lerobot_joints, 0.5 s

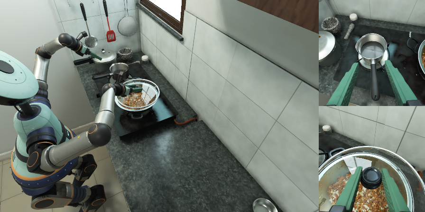R joints 121 21 -105 96 -115 48 67, 584 32 255, 77 39 -50, 45 -89 1, 40. L joints 139 64 -93 111 -94 101 60, 443 340 336, 64 21 -74, 32 -95 0, 54. Torso joints 271. Camera 291 -824 997, 32 63 -71, 89 -45 0
{"right_j1.pos": 121.0, "right_j2.pos": 20.8, "right_j3.pos": -105.1, "right_j4.pos": 96.3, "right_j5.pos": -115.2, "right_j6.pos": 47.7, "right_j7.pos": 67.3, "right_grip.pos": 50, "left_j1.pos": 138.8, "left_j2.pos": 63.9, "left_j3.pos": -93.2, "left_j4.pos": 111.1, "left_j5.pos": -93.7, "left_j6.pos": 101.2, "left_j7.pos": 60.2, "left_grip.pos": 68, "t1.pos": 271.3}

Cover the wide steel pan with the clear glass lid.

{"right_j1.pos": 120.7, "right_j2.pos": 19.6, "right_j3.pos": -105.1, "right_j4.pos": 96.9, "right_j5.pos": -116.5, "right_j6.pos": 47.0, "right_j7.pos": 69.0, "right_grip.pos": 0, "left_j1.pos": 138.8, "left_j2.pos": 64.0, "left_j3.pos": -93.2, "left_j4.pos": 111.3, "left_j5.pos": -93.7, "left_j6.pos": 101.2, "left_j7.pos": 60.2, "left_grip.pos": 68, "t1.pos": 272.0}
